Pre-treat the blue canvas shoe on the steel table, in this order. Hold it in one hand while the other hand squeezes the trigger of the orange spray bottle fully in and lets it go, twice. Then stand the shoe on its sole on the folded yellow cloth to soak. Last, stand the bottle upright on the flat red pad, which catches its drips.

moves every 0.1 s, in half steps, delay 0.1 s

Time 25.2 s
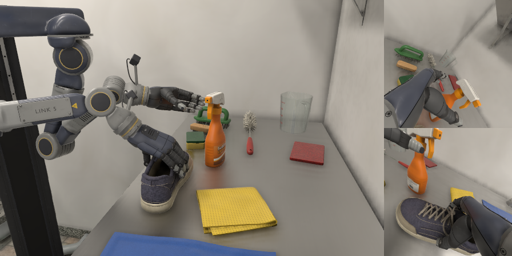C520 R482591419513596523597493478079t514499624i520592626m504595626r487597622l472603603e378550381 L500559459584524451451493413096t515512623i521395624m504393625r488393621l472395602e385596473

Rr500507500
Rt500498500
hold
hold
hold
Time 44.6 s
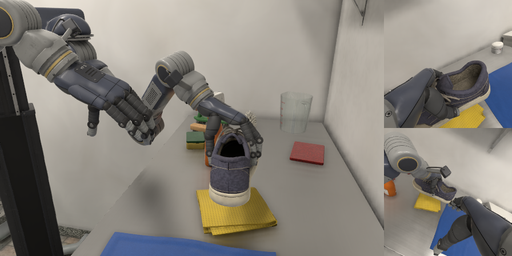C520 R466549374512597523597493478096t515487623i521605624m504606626r487607622l472604602e363533360 L520570387507594468404515523070t515496625i521410627m504412626r487409622l472401605e462577462

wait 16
Lt500455491l500499500
hold
hold
hold
hold
hold
hold
hold
hold
hold
L496512501504500501500
L496528501509500502500
L496538501511500501500
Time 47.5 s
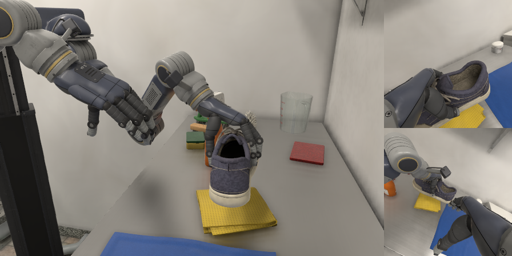C520 R466549374512597523597493478096t515487623i521605624m504606626r487607622l472604602e363533360 L520571387507595469404515523070t515495625i521409627m504412626r487409622l472400605e462577462

L497542503510500499500
L497542503506500500500
L497536503504500501500
L496530501
L496522501
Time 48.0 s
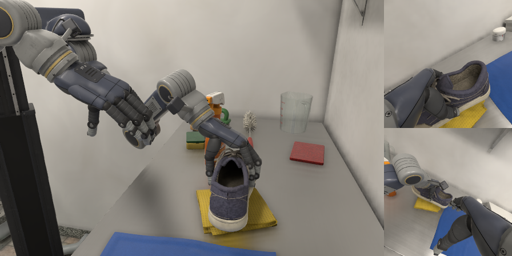C520 R466549374512597523597493478096t515487623i521605624m504606626r487607622l472604602e363533360 L520583387506597476404512524070t515495625i521409627m504412626r487409622l472400605e458581463

L496518501
L496512501
L496506501
hold
hold
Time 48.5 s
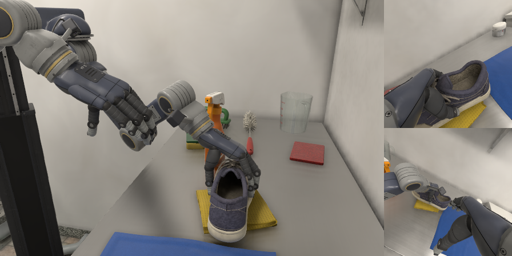C520 R466549374512597523597493478096t515487623i521605624m504606626r487607622l472604602e363533360 L520588387506597476404512524070t515495625i521409627m504412626r488409622l472400605e456583464

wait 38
Li500510501m501514499r499508500
hold
hold
hold
hold
hold
hold
hold
hold
L498498501t499470497i500507501m501509500r500505500
Lt500493500i500502500m500502500r500501500
L496498501t500501500i500499500m500499500r500499500l500499500
Lt500502500i500498500m500498500r500498500l500498499
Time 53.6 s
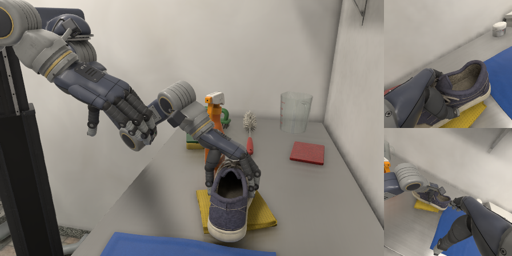C520 R466549374512597523597493478096t515487623i521605624m504606626r487607622l472604602e363533360 L520589387506597476404512524072t515497625i520409627m504411626r487408622l472400605e456583464

Lt500503500i500496500m500496500r500496500l500498499
Lt500506500i500495500m500493500r500495500
Lt500514498i501492498m500485499r500487500l500497499
Li501492497
Li501491497l500498499
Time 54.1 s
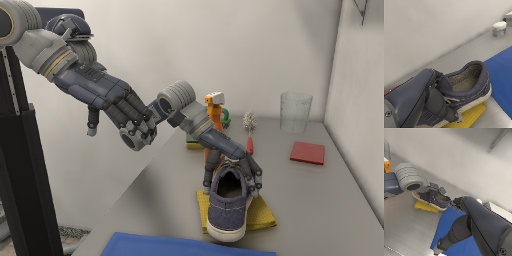C520 R466549374512597523597493478096t515487623i521605624m504606626r487607622l472604602e363533360 L520589387506597476404512524095t515509624i521400626m504398626r487397622l472398604e456583464

Lt500501500i500491497
Li500494498l500498499
Li499500500
Li500502501
Li500502501
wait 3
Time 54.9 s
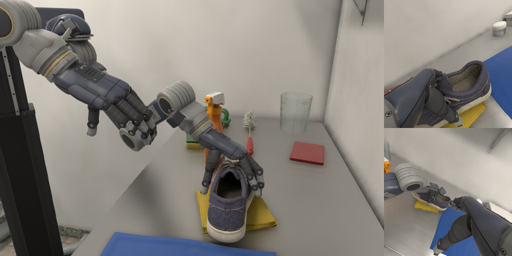C520 R466549374512597523597493478096t515487623i521605624m504606626r487607622l472604602e363533360 L520589387506597476404512524096t515512623i521394624m504394625r487393622l472396602e456583464

hold
L498492501
L498474501e516486498
L496452501e525478493
L496434501e529470486
L495422505e533464483
L494412518505500497500e538458486
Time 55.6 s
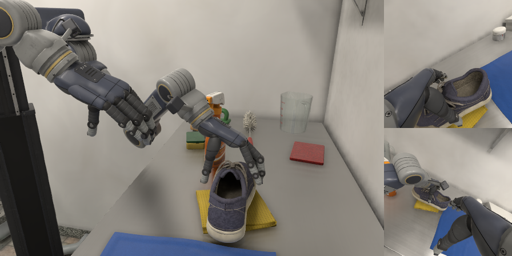C520 R466549374512597523597493478096t515487623i521605624m504606626r487607622l472604602e363533360 L520580387506597476404512524096t515512623i521394624m504394625r487393622l472396602e460579463

L491414536513502494500e538456494
L485432562523506492500
L481448584530508488500
L480456590534508487500
L481458592534506487500
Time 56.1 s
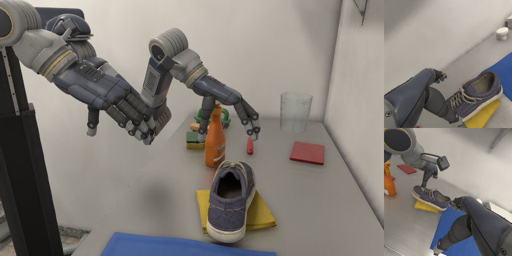C520 R466549374512597523597493478096t515487623i521605624m504606626r487607622l472604602e363533360 L518560401513599491406515530096t515512623i521394624m504394625r487393622l472396602e469570464

L480458590534506487500
L480460590534508487500e520474544
L480460588532508487500e518474551
L480462582530506490500e525446580
L484466571527504491500e528420604
